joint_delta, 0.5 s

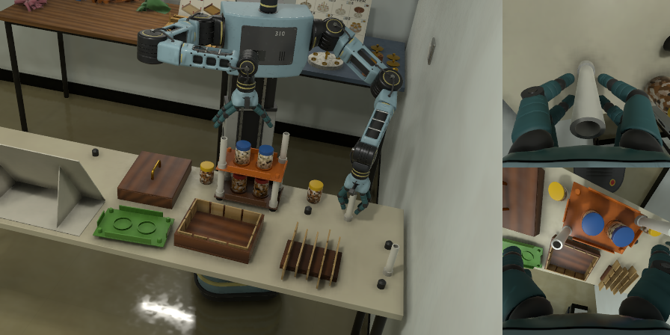R joints 97 43 -93 121 95 -88 -13, 383 -109 305, 0 0 -100, -2 100 0, 112, tips 19 -90 116, 19 90 116, -19 90 116, -19 -90 117. L joints 58 46 -86 77 -108 67 -91, 494 286 48, -1 0 -100, -55 -83 1, 31, tips 18 24 131, 19 -24 131, -19 -24 131, -19 24 131. Torso joints 799. Base. Camera 1979 -381 1247, -81 16 -56, 13 99 9

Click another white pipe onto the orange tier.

Rt500501500i500500500m500500500r500500500 L490490497483494484497484t500492501i500509501m500509500r500493501 B500500500
